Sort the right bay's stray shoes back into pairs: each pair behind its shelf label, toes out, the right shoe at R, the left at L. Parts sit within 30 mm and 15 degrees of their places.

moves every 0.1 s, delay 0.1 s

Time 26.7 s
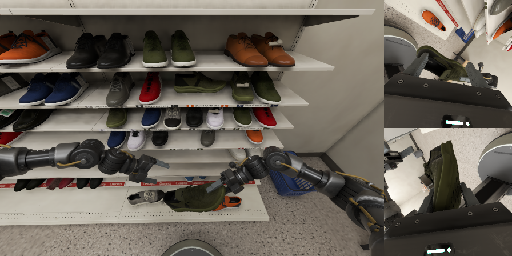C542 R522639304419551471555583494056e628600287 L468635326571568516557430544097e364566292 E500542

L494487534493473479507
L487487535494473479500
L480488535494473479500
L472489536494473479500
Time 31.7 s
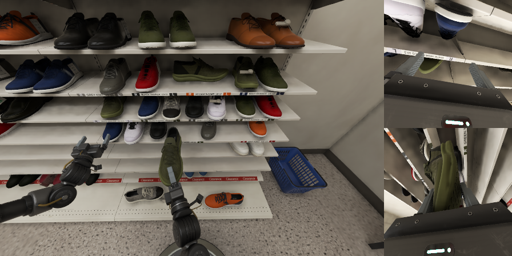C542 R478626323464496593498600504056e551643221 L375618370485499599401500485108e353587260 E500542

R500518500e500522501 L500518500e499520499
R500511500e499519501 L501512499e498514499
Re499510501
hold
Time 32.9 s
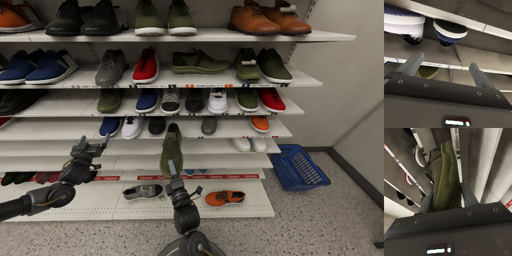C542 R477625333464496593498600504056e549643228 L375617370485499599401500485108e353585259 E500542

R500505547e504499551
R500505552e504496554
R500504554e501493552
R500502555e501489554
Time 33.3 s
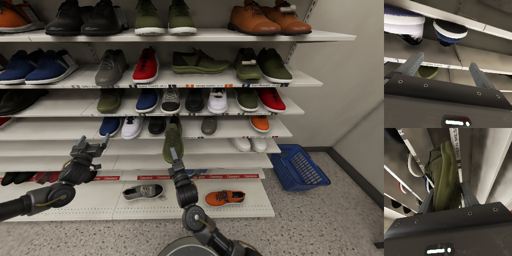C542 R477628356464496593498600504056e550641252 L375617369485500599401500485108e353584259 E500542

R499500554e504485556
R500499551e503483552
R501499543e499484539
R501499532
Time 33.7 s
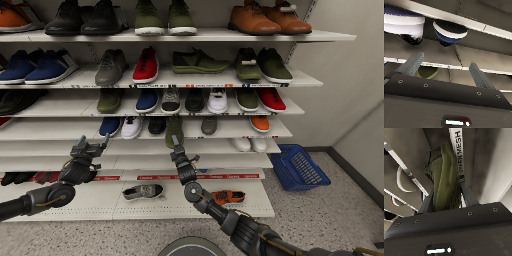C542 R476628375464496593498600504056e550636269 L375617369485500599401500485108e353584259 E500542

R500500522500500500540
R500500512500500500540
R501500504500500500540
R500501500500500500539
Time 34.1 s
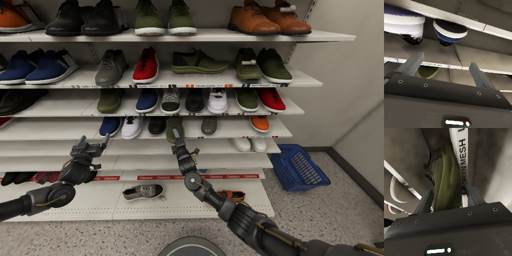C542 R476628383464496593498600504078e549632277 L375617370485499599401500485108e353584259 E500542

hold
hold
R501500502
R500500511
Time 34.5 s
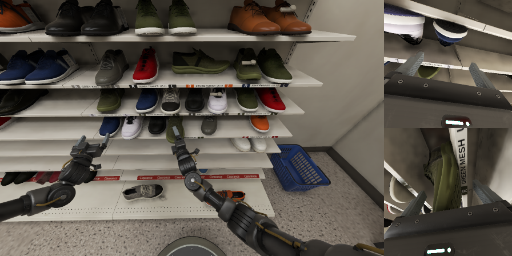C542 R476628383464496593498600504110e549632277 L375617370485499599401500485108e353585259 E500542

R500500522499500499500
R500500530498500499500
R500500534497500499500
R500499532497500499500
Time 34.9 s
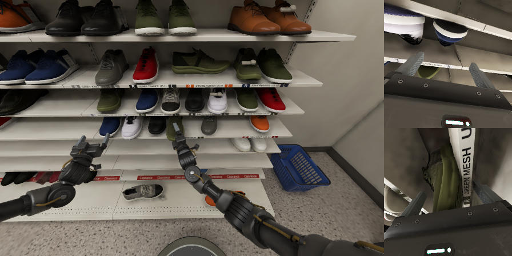C542 R476628395464498593499600502110e546627285 L375617370485499599401500485108e353585260 E500542

R500499525
R505500504 L503500500
R509501481 L506499500
R516501461 L510499500
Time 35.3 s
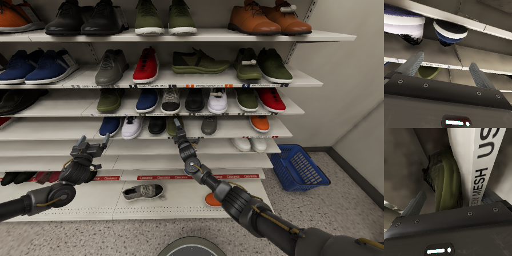C542 R478628397464500593500600500110e547626287 L376617370485500599401500485108e353585260 E500542

R520500449 L512499500
R522500444 L515500500
R520499446 L517500500
R517499457500501503500 L518500501
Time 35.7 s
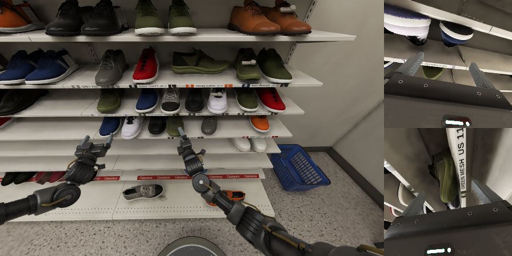C542 R486628376464500593500600500110e559637271 L382617370485499599401500485108e355588261 E500542

R514498470499502507500 L518500501499500500500
R511496485497503515500 L515500500
R510493495496504523500 L512500500
R511491500495506529500 L509501500
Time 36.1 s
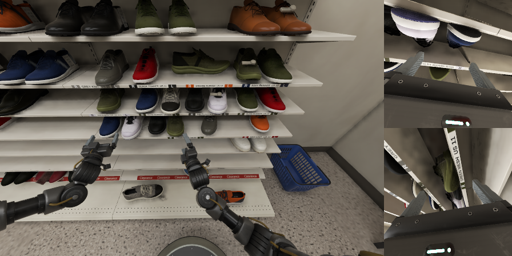C542 R491627368467498594485599497110e562640263 L387617370485500599401500485108e356590263 E500542

R511490501495506533500 L506500500
R513490501494507534500 L503500500
R513490501494507534500
R513491500494507534500e484499492
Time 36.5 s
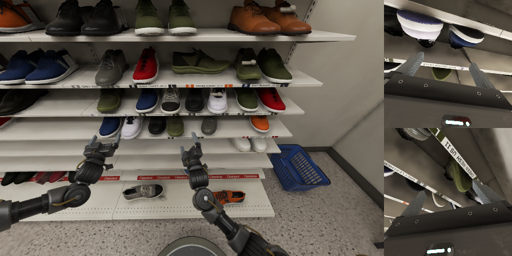C542 R496623368478493597442581492110e554641257 L389617370485500599401500485108e357592264 E500542

R513491500494506534500e493498502
R513492501494506534500e499498509
R513492501494507534500e500497513
R512492500494507533500e497496512
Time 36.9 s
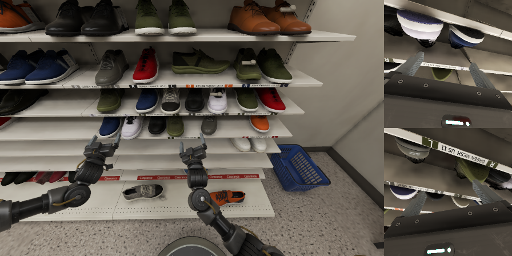C542 R502619368491494599408538494110e550640258 L389617370485500599401500485108e357592264 E500542

R511492500494506531500e497496510
R509494500495504525500e499497511
R507496501497503517500e501498510
R503498500499502508500e501498507
